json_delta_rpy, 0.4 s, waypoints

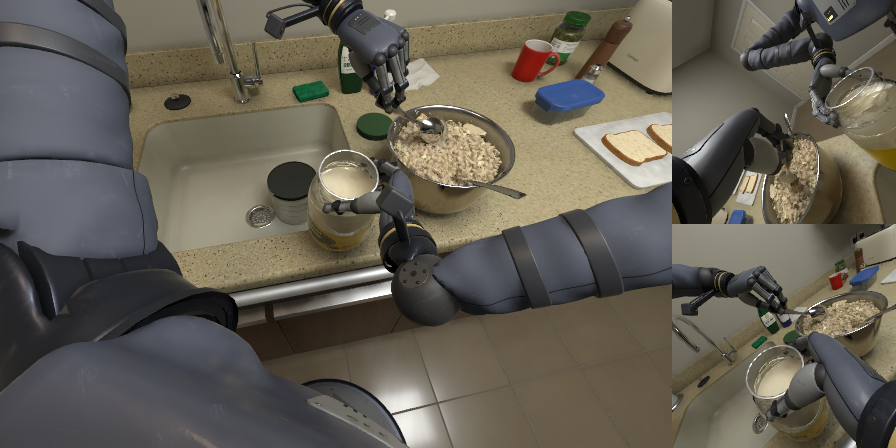R 394 199 1077, 14 90 -40, 99 -11 8, 89, tips 9 -8 124, 19 94 126, 4 99 125, -13 102 123, -27 93 108. L 536 215 1137, 9 -45 -89, 37 84 -38, 0, tips 15 -40 123, 22 -52 125, 6 -52 125, -10 -43 56, -22 -42 51. Camera 112 41 1426, 48 31 -82, 55 -83 0

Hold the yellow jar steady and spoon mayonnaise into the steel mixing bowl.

{"right": {"position": {"x": -1.2, "y": -1.5, "z": 2.9}, "rotation": {"roll": 0.3, "pitch": -0.2, "yaw": 0.0}, "grip": 0.77, "thumb": {"thumb_x": 7.3, "thumb_y": 42.4, "thumb_z": 2.0}, "index": {"index_x": 0.7, "index_y": -21.0, "index_z": 0.2}, "middle": {"middle_x": 0.6, "middle_y": -16.1, "middle_z": -0.6}, "ring": {"ring_x": 0.3, "ring_y": -2.3, "ring_z": 0.4}, "little": {"little_x": -0.1, "little_y": -1.1, "little_z": 1.2}}, "left": {"position": {"x": -3.2, "y": -1.0, "z": 1.8}, "rotation": {"roll": 0.0, "pitch": -0.2, "yaw": 0.0}, "thumb": {"thumb_x": 1.0, "thumb_y": -34.7, "thumb_z": -19.8}, "index": {"index_x": -2.9, "index_y": 16.1, "index_z": -7.5}, "middle": {"middle_x": -1.1, "middle_y": 18.4, "middle_z": -11.9}, "ring": {"ring_x": 0.6, "ring_y": 1.2, "ring_z": 1.2}, "little": {"little_x": 0.4, "little_y": 0.0, "little_z": 0.1}}}
